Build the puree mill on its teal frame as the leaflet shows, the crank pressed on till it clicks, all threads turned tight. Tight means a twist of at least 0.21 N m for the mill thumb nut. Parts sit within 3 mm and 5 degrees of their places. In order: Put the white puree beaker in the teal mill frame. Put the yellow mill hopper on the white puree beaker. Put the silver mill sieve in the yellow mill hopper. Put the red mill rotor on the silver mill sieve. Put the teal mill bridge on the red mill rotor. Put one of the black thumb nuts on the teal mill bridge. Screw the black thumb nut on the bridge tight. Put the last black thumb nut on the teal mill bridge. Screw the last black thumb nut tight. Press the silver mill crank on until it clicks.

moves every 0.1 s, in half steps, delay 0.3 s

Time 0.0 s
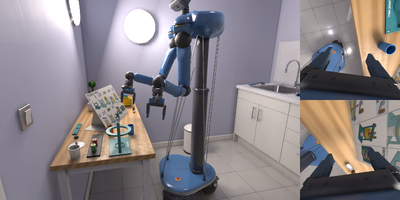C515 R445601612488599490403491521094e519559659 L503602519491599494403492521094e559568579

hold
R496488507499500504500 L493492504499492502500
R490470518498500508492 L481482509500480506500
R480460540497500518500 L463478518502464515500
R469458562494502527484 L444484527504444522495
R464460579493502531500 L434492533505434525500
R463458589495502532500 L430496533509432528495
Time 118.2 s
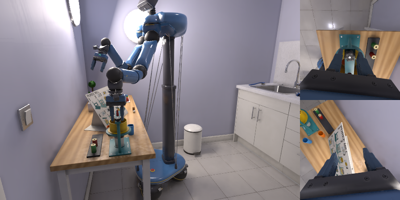C515 R394528583473587459405482524070e442532656 L453582463500600500402500479040e478529539

L500498500500400500500
L500498500500402500500
L500498500500402500500
L500500500500400500500
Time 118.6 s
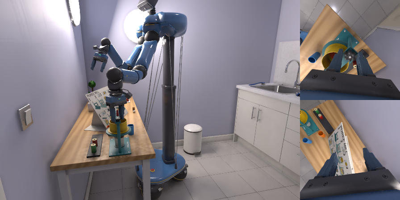C515 R394528583473587459405482524070e442532656 L453582463500600500452500413040e478529539

L500500500500400500500
L502498501500402500500
L502498501500400500500
L500500500500400500500
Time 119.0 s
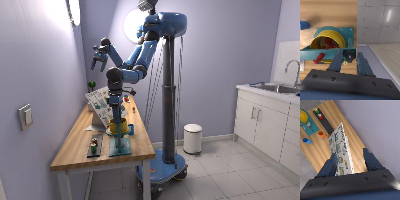C515 R394528583473587459405482524070e442532656 L453582463500600500516500401040e478529539

L500500500500402500500
L499500502500402500500
L501500503500400500500
L502500501500400500500
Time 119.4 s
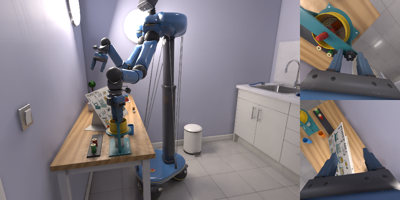C515 R394528583473587459405482524070e442532656 L453582463500600500579500439040e478528539

L500498500500400500500
L500498500499400502500
L500500500499402502500
L502500501500402500500
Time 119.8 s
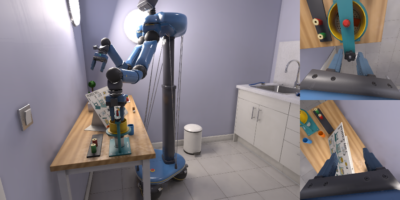C515 R394528583473587459405482524070e442532656 L453582463500600500598500521040e478528539

L500498500500408500500
L500498500500442500500
hold
hold
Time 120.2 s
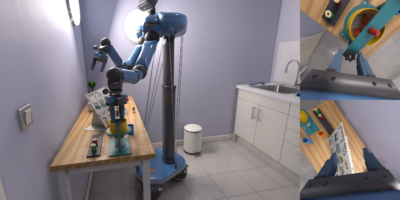C515 R394528583473587459405481524070e442532656 L453582463500600500566500575040e478529539

L499500502500500500478
hold
hold
hold
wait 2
